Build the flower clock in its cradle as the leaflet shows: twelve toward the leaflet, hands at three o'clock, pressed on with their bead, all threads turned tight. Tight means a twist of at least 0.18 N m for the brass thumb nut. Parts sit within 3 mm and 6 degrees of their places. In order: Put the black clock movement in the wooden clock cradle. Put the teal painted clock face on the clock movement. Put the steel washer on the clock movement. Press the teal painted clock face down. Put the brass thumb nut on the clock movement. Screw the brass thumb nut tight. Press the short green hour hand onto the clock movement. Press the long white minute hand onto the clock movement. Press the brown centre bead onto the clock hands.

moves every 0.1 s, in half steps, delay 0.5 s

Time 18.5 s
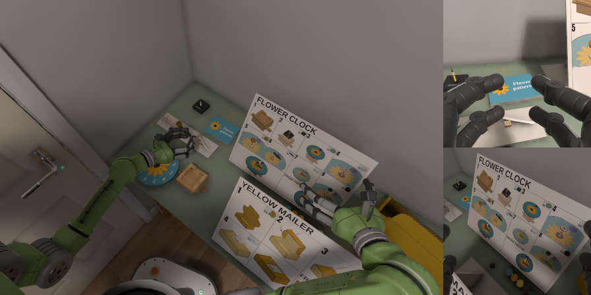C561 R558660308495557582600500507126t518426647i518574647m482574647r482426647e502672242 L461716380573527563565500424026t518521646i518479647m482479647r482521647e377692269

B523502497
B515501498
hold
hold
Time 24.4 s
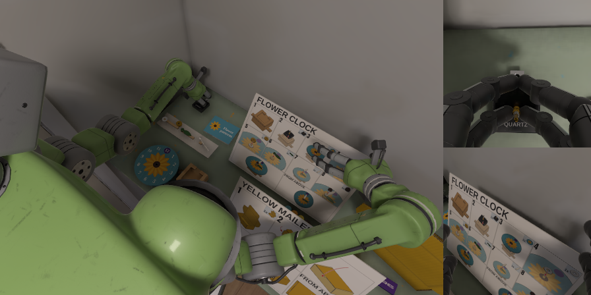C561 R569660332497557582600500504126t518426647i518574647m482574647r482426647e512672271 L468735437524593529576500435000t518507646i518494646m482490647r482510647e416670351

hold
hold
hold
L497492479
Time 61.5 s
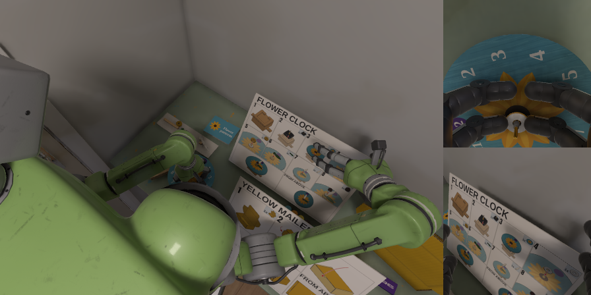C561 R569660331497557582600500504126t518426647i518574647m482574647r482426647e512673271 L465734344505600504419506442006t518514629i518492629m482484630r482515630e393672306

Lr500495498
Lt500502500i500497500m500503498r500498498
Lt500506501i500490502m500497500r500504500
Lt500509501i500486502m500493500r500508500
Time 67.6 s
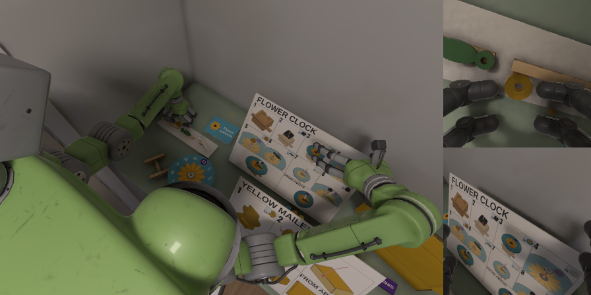C561 R569660332497557582600500504126t518426647i518574647m482574647r482426647e512673271 L445747416500600500406500534030t518523631i518477631m482476631r482523631e411672347

Lt500499501i500499501m500500501r500500501
Lt500500501m500503502r500497502
hold
Lt500498500i500502500m500501500r500499500
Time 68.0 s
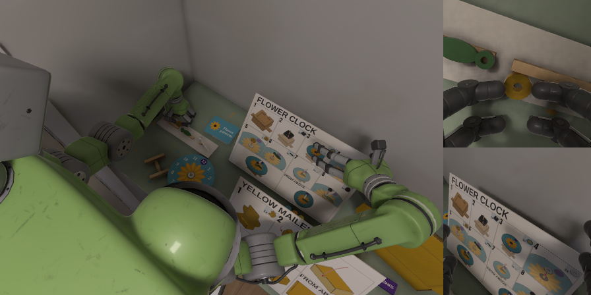C561 R569660332497557582600500504126t518426647i518574647m482574647r482426647e512673271 L445747416500600500406500534020t518519630i518483629m482483629r482517629e411672347

L497496499t500496499i500505498m500502498r500497498
L497492499i500505498m500502498
L499488498t500495498i500507497m500504498r500496498
L499482498i500508497m500504499r500496499
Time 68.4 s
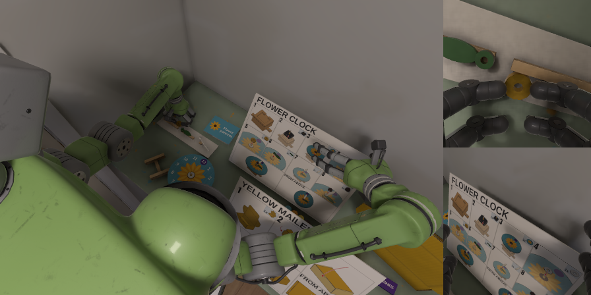C561 R569660332497557582600500504126t518426647i518574647m482574647r482426647e512673271 L445747416500600500406500534020t518518631i518483630m482486630r482513631e411672347

L497478499t500494497r500497499
L497476499
L497476499
hold
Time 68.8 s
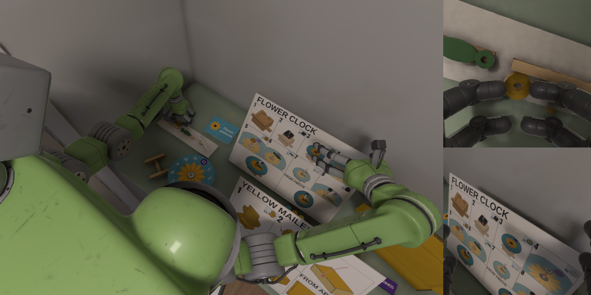C561 R569660332497557582600500504126t518426647i518574647m482574647r482426647e512673271 L445746416500600501406500534018t518517631i518483630m482489628r482510629e411672347

L499494498
hold
hold
L498480492500494500500
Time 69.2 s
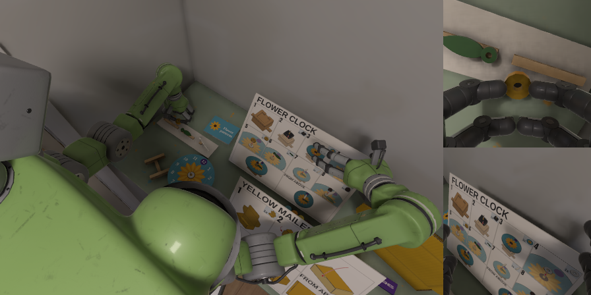C561 R569660332497557582600500504126t518426647i518574647m482574647r482426647e512673271 L445742416500600501406500534018t518517631i518483631m482491628r482508628e411671347

L501460482500484500500
L504448461500466500500e493500470
L508444441500448500500e491504456
L509448430500438500500
L510456425498432501500
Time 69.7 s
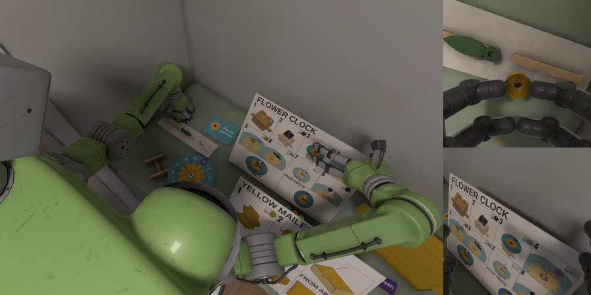C561 R569660332497557582600500504126t518426647i518574647m482574647r482426647e512673271 L445740416500600500406500533018t518517631i518483631m482491628r482508628e411671346

L511464422498430501500
L511466424498430501500
L511472424497430499500
L510474425497430499500
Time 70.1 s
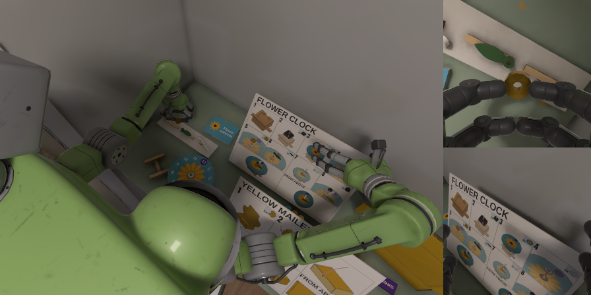C561 R569659332497557582600500504126t518426647i518574647m482574647r482426647e512672271 L447729407500600502400500505018t518517631i518483631m482491628r482508628e409671337

L509478423498432501500
L511480422498432501500
L511484422497430499500e480490461
L511488422497430499500e480502465
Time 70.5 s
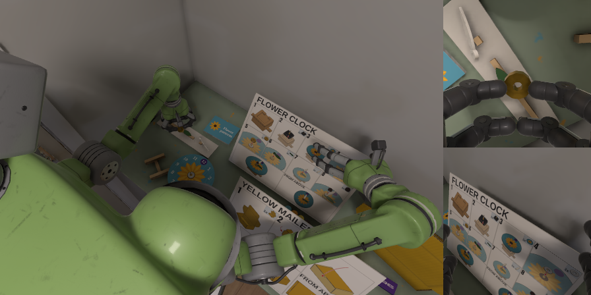C561 R569660332496557582600500504126t518426647i518574647m482574647r482426647e512672271 L449722393499600502408500462018t518517631i518483631m482491628r482508628e406669328

L511492422498430501500e481506467
L511496424498430501500e480504470
L510504425498432501500e479506472
L509512430497436499500e478506477
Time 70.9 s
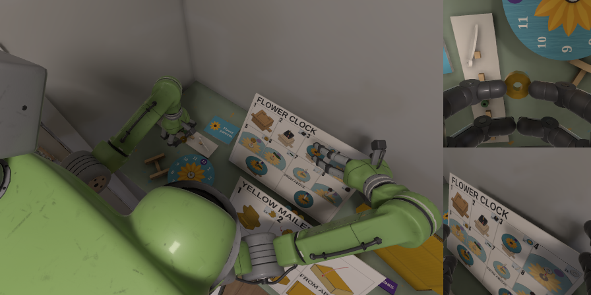C561 R569660332496557582600500504126t518426647i518574647m482574647r482426647e512672271 L452717375499600502443501418018t518517631i518483631m482491628r482508628e401665316

L506526442497448499500e481508482
L504538456500462500500
L500540476500480500500
L498534492
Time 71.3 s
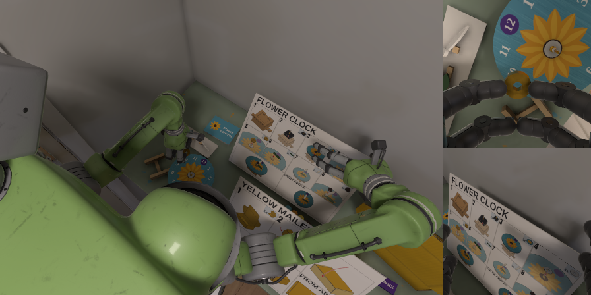C561 R569660332497557582600500504126t518426647i518574647m482574647r482426647e512672271 L455716361499600501484501401018t518517631i518483631m482491628r482508628e397666310

L497518499499498498500
L497506499
hold
hold
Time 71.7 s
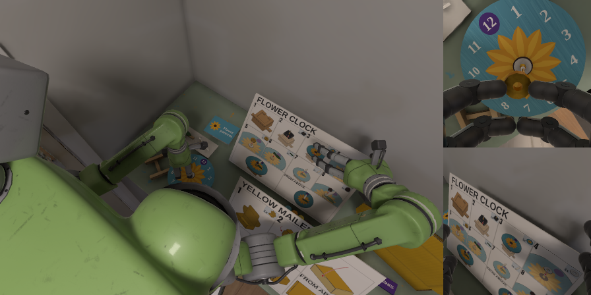C561 R569660332497557582600500504126t518426647i518574647m482574647r482426647e512672271 L457722348499600501524501403018t518517631i518483631m482491628r482508628e393668306

hold
hold
L497502497
L497506497
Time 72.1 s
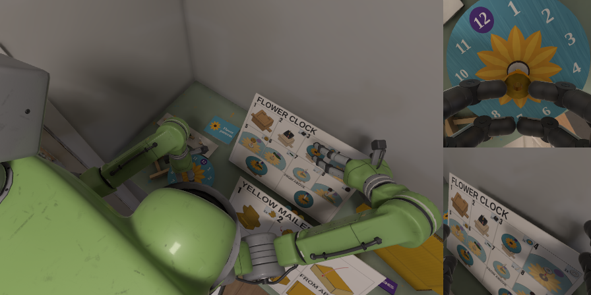C561 R569660332497557582600500504126t518426647i518574647m482574647r482426647e512672271 L457725347499600500526500403018t518517631i518483631m482491628r482508628e393669306

L497510497
L497510499
L497510499
L497510499
L497510499
L497510499
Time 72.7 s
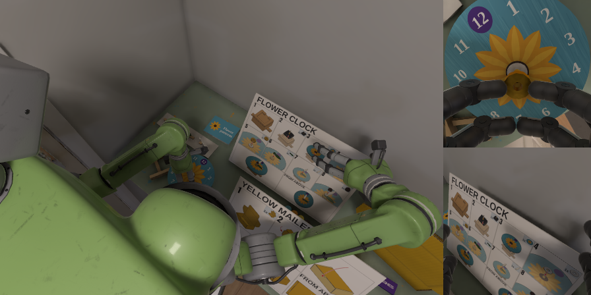C561 R569660332497557582600500504126t518426647i518574647m482574647r482426647e512672271 L457726347499600500526500403018t518517631i518483631m482491628r482508628e392670306

L497510499
L497510499
L497510499
L497512499
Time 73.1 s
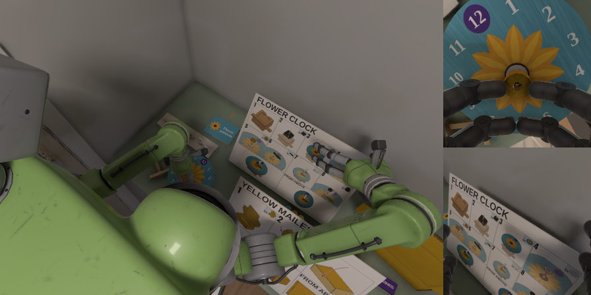C561 R569660332497557582600500504126t518426647i518574647m482574647r482426647e512672271 L457729347499600500526500403018t518517631i518483631m482491628r482508628e392670306

L497508499
hold
hold
hold
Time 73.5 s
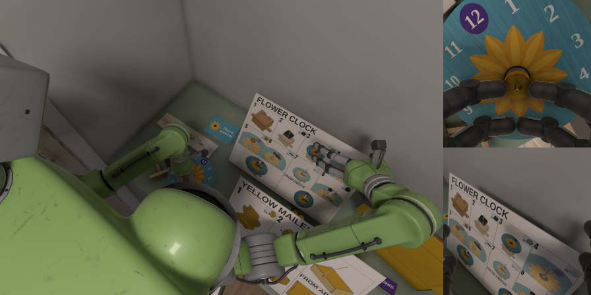C561 R569660332497557582600500504126t518426647i518574647m482574647r482426647e512672271 L457731347500600500526500403018t518517631i518483631m482491628r482508628e392671306

L496506502500520500500
L495506504500544500500
L496504511499576503500
L498504514499604503500
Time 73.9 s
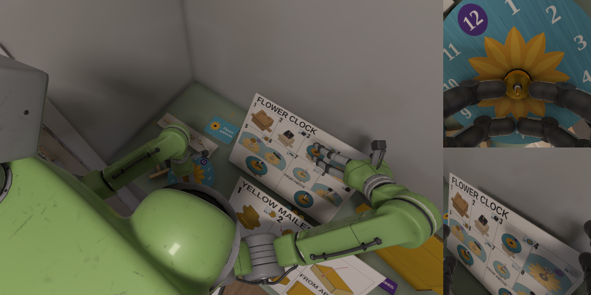C561 R569660331497557582600500504126t518426647i518574647m482574647r482426647e512672271 L457732347500600500526500403018t518517631i518483631m482491628r482508628e392672306

L502504514500616500500
L507504515500618500500
L509504511500620500500
L510504508500620500500
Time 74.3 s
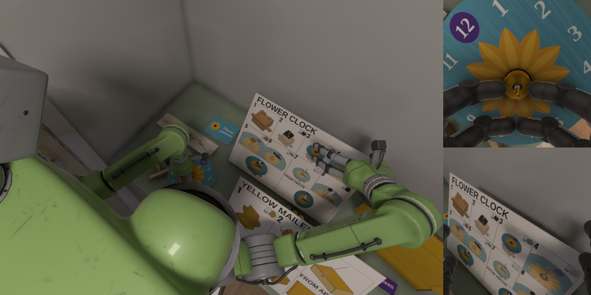C561 R569659331497557582600500504126t518426647i518574647m482574647r482426647e512672271 L457732348500600500495500400018t518517630i518483631m482491628r482508628e393673306

L513504505500620500500
L514504502501620502500
L514504498500620500500
L515504493500620500500
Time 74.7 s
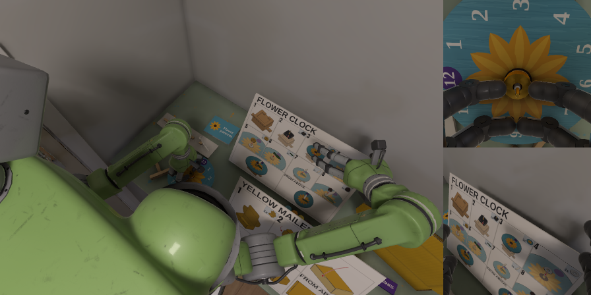C561 R569659332497557582600500504126t518426647i518574647m482574647r482426647e512672271 L459732352500600501421501438018t518517630i518483631m482491628r482508628e395676308

L513504490502620499500
L511502486502620499500
L508504483500620500500
L505504482500620500500
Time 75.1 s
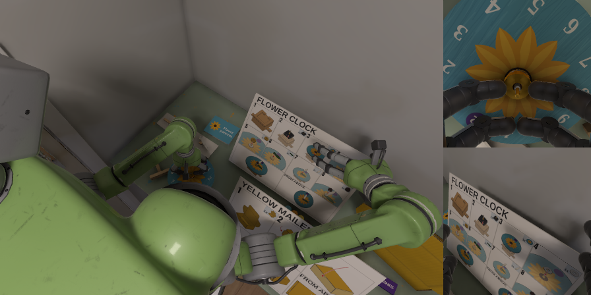C561 R569660332497557582600500504126t518426647i518574647m482574647r482426647e512672271 L462732353500600500402500520018t518517630i518483631m482491628r482508628e398678310

L500502480499620498500
L495502480499620498500
L492502482499620498500
L489502481500620500500
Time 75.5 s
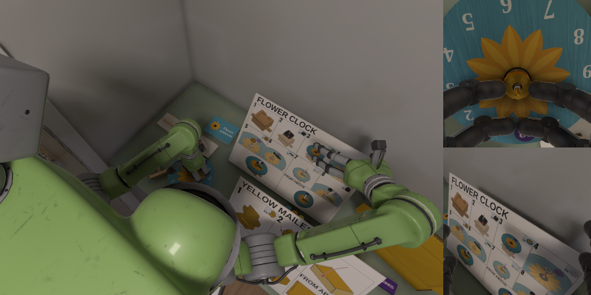C561 R569660332497557582600500504126t518426647i518574647m482574647r482426647e512672271 L465732350500600500452500588018t518517630i518483631m482491628r482508628e400681310

L484502485500618500500
L483502486500620500500
L480502489499620498500
L480502494497612499500
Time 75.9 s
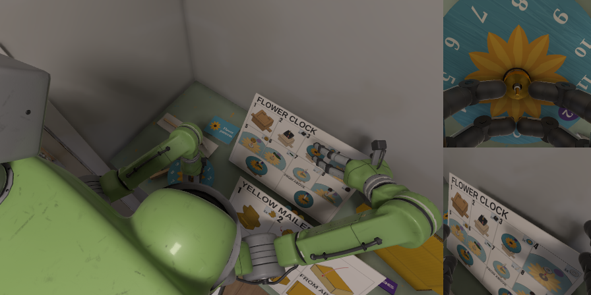C561 R569660332497557582600500504126t518426647i518574647m482574647r482426647e512672271 L466732347501600500527500596018t518517630i518483631m482491628r482508628e399682310

L486502498498572501500
Le500518500
L496502500500504500500t500495499i500509496
hold
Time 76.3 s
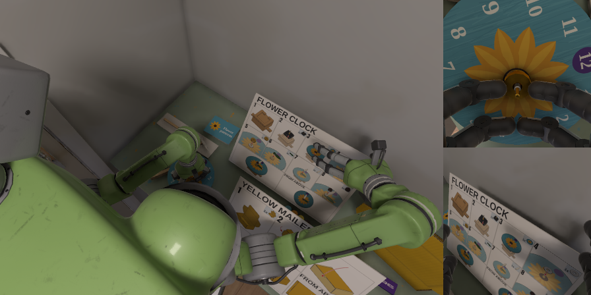C561 R569660332497557582600500504126t518426647i518574647m482574647r482426647e512672271 L463732344500600500595500532018t518517631i518483631m482491628r482508628e396686308

hold
L497500499500500500500
hold
hold
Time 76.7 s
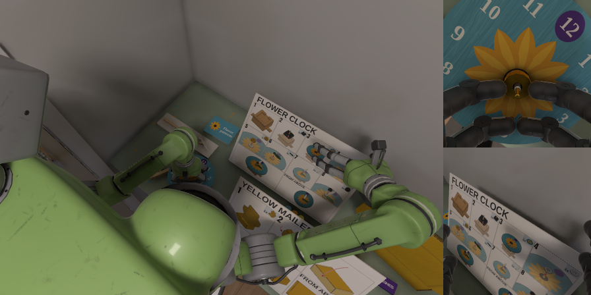C561 R569660331497557582600500504126t518426647i518574647m482574647r482426647e512672271 L461732344500600500600500501018t518517631i518483631m482491628r482508628e396687307

L497500499
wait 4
Lt500496498
L497502499500496500500t500498499i500504498
L497504499500490500500t500501500i500500501
L499504498498482501500i500499500m500499500r500501500
L500504500498474501500t500502500i500498500m500498500r500502500
L503502501500458500500t500503500i500497500m500497500r500503500
L505502502500438500500t500504500i500496500m500496500r500504500
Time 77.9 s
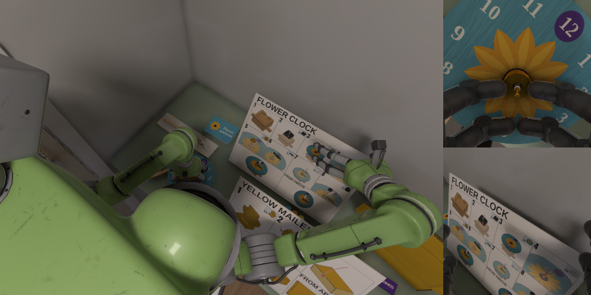C561 R569660332497557582600500504126t518426647i518574647m482574647r482426647e512672271 L462732344500600500600500501018t518516631i518483631m482491628r482508628e396687307

L509500505500412500500t500507500i500493500m500489501r500511501
L511498510500392500500t500505501i500496500m500490502r500511502
L512498512500384500500t500501500i500499500m500492502r500509502
L508500514502382499500
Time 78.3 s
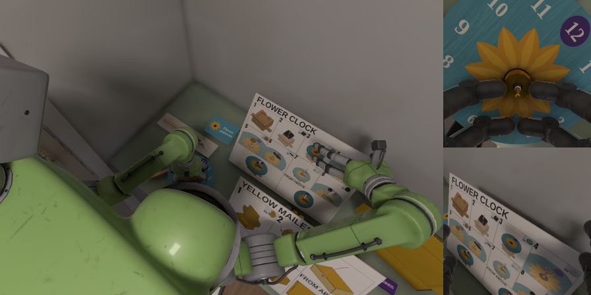C561 R569660331497557582600500504126t518426647i518574647m482574647r482426647e512672271 L462733344500600499599500517021t518518631i518482631m482490628r482509628e396687308

L505500515502380499500m500498501
L499500516500380500500
L495498518500380500500r500501501
L492498517500380500500e502492504
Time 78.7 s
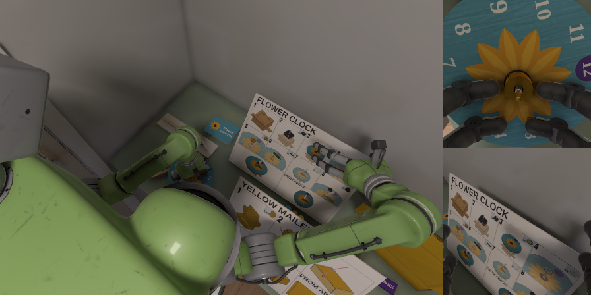C561 R569660332497557582600500504126t518426647i518574647m482574647r482426647e512672271 L464733345500600499566501575033t518525631i518476631m482481629r482519629e399684309

L489500514500382500500e498496501
L485500511500380500500m500499500
L484500509501380502500
L483500506501382502500
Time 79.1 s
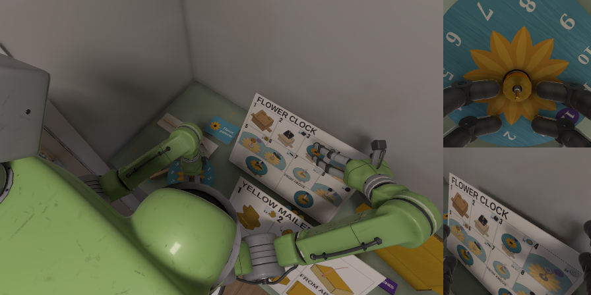C561 R569660332497557582600500504126t518426647i518574647m482574647r482426647e512672271 L466733349501600500485500599031t518523631i518477631m482478630r482522630e400681310

L480500500502380499500
L477500497502380499500
L480500494500380500500
L482500490500382500500
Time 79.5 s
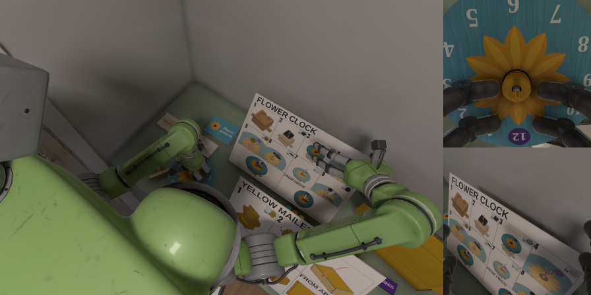C561 R569660332497557582600500504126t518426647i518574647m482574647r482426647e512672271 L463733352501600500414500551030t518523631i518477631m482478630r482523631e399679310

L485500487500382500500
L487500486500382500500e490490492
L490500483500380500500
L493500481500380500500
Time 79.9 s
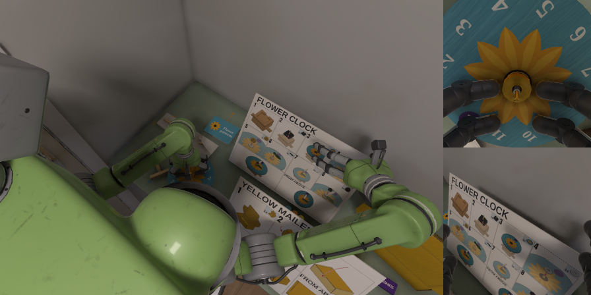C561 R569660332497557582600500504126t518426647i518574647m482574647r482426647e512672271 L460733352500600501406500466030t518523631i518477631m482477630r482523631e396675308

L498500481500382500500
L502500481500382500500
L505500482500380500500
L509498485500388500500
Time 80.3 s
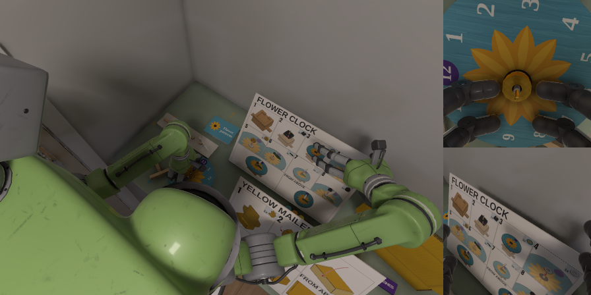C561 R569660332496557582600500504126t518426647i518574647m482574647r482426647e512672271 L457733350500600501466500406030t518523631i518477631m482477630r482523631e393672306

L505498491500430500500
L501498497500474500500
hold
L497500499
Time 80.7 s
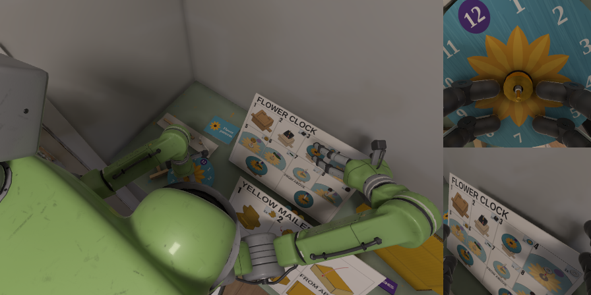C561 R569660332497557582600500504126t518426647i518574647m482574647r482426647e512672271 L457734346500600500551500414030t518523631i518477631m482477630r482523631e392668305

Lt500497500i500503500m500503500r500497500
L497500499500502500500t500491500i500509500m500508500r500491500
L497498499500504500500t500499499i500502499m500501499r500498499
L497498499500506500500t500499499i500504498m500503499r500497498
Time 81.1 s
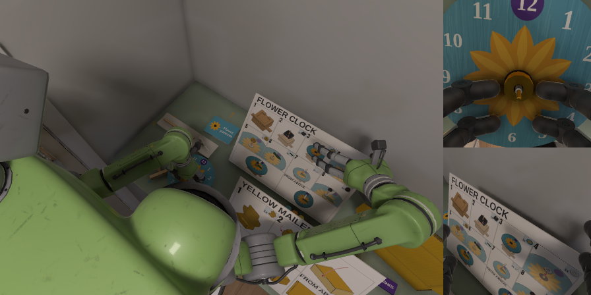C561 R569660332497557582600500504126t518426647i518574647m482574647r482426647e512672271 L459734345499600500582500443030t518523631i518477631m482477630r482523631e393667306

L496498500500506500500t500497497i500506496m500504497r500496497
L496498502500506500500i500507496m500506497r500494497
L496500502500508500500t500494498i500508497m500507498r500494498
L496500500500516500500r500495499
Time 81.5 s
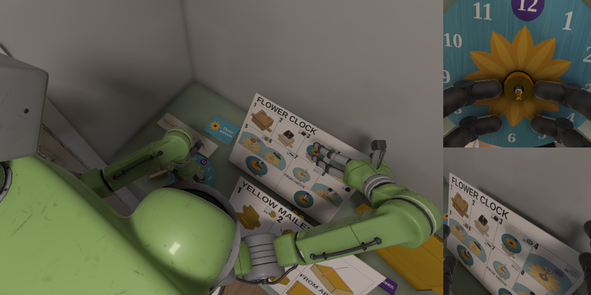C561 R569660332497557582600500504126t518426647i518574647m482574647r482426647e512672271 L459734345499600499581500442021t518519631i518481631m482481631r482518631e393667306

L496498500500524500500t500494498e497508499
L495500503500538500500t500494498i500508497
L492500506499556498500
L492500510499584498500
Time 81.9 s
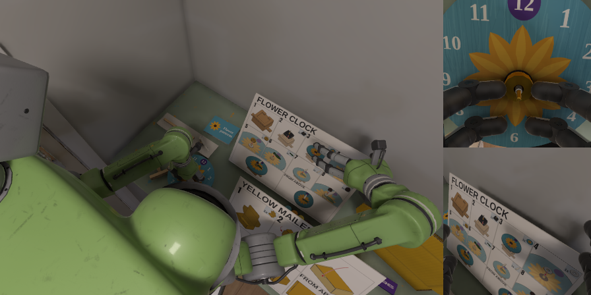C561 R569660332497557582600500504126t518426647i518574647m482574647r482426647e512672271 L458734345499600499579500438020t518519630i518483629m482486628r482513628e393667306

L491500515500606500500
L494500516500616500500
L497500517500618500500
L501500517500618500500
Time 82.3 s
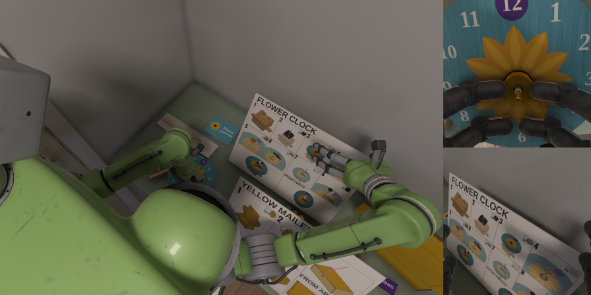C561 R569660332497557582600500504126t518426647i518574647m482574647r482426647e512673271 L458734345499600500567501426019t518518630i518483630m482489627r482510627e393668306

L505500515500620500500
L508500512499620498500
L511500510499618498500
L513500505500618500500
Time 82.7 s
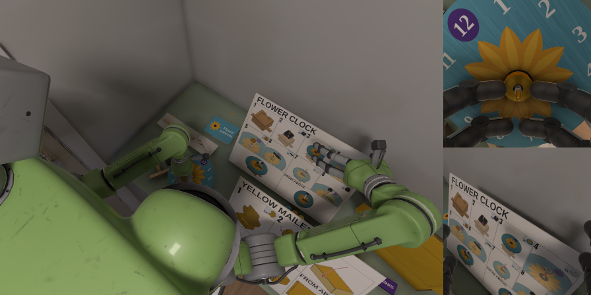C561 R569660332497557582600500504126t518426647i518574647m482574647r482426647e512673271 L457734349499600500491500400019t518518630i518483630m482489627r482509627e393671306

L514500502502620499500
L515500500499620498500
L515500495500620500500
L514500492500618500500
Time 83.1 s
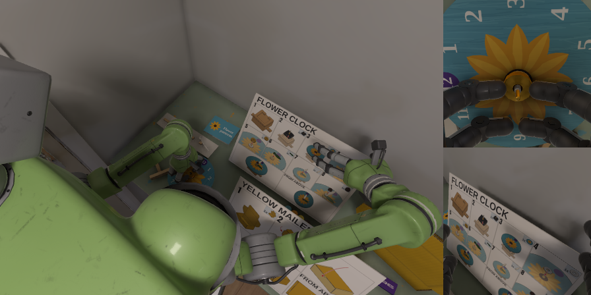C561 R569660332497557582600500504126t518426647i518574647m482574647r482426647e512673271 L458734352500600500424500435019t518517630i518483630m482489627r482509627e395674308

L510500489499618498500
L507500486499620498500
L505500482499618498500
L501500482500618500500
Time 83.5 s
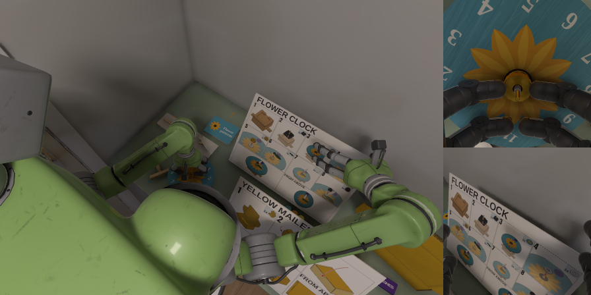C561 R569660332497557582600500504126t518426647i518574647m482574647r482426647e512673271 L463734353500600500404500527019t518517630i518482630m482489627r482509627e399677310

L498500481501620497500
L492500482499620498500
L490500483500618500500
L487502486500618500500
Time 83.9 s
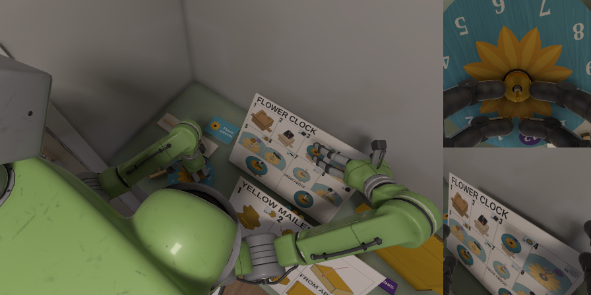C561 R569660332497557582600500504126t518426647i518574647m482574647r482426647e512673271 L465734350501600500459500591019t518517630i518482630m482489627r482509627e400680310

L483500488499618498500
L481500491499620498500
L480502496500612500500
L486500498500570500500
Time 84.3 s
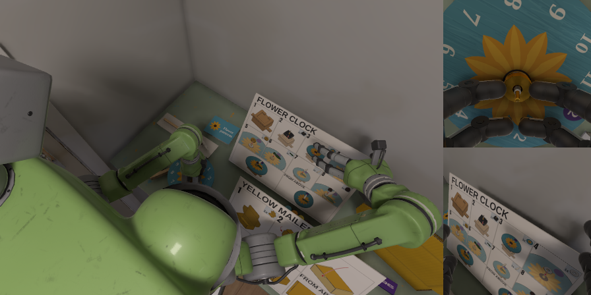C561 R569660331497557582600500504126t518426647i518574647m482574647r482426647e512673271 L465734346500600499544500590019t518517630i518483630m482489627r482509627e398682309

hold
hold
hold
L497500499500496500500t500497499i500504499
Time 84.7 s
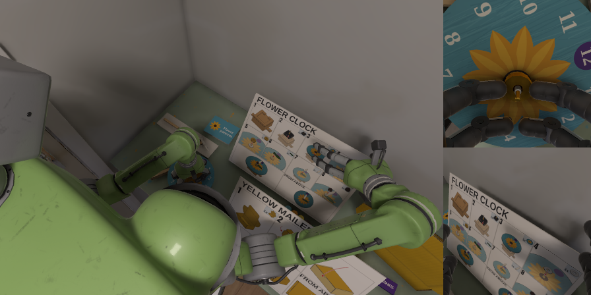C561 R569660331497557582600500504126t518426647i518574647m482574647r482426647e512673271 L462734344500600499597500524019t518517630i518483630m482489627r482509627e396685307

L500500500500490500500t500500499i500501500
L500502500500482500500t500501500i500499500m500499500r500501500
L503500501500474500500t500501500i500498500m500498500r500502500
L504500500500458500500t500502500i500498500m500497500r500503500
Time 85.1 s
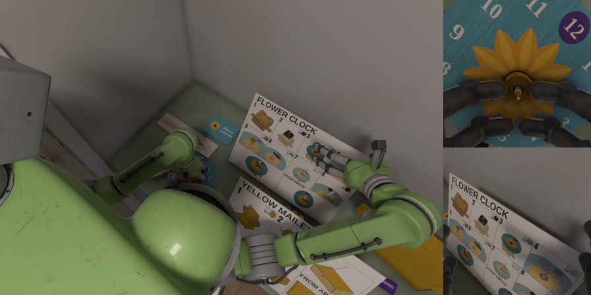C561 R569660332497557582600500504126t518426647i518574647m482574647r482426647e512673271 L461734344500600500600500504019t518518630i518483630m482489627r482509627e395685307

L507500501499440498500t500503500i500497500m500496500r500504500
L509500505499416498500t500505501i500494500m500492502r500509502
L510498508500398500500t500503500m500492503r500509503
L509498511500390500500t500501500i500498500m500493503r500507503
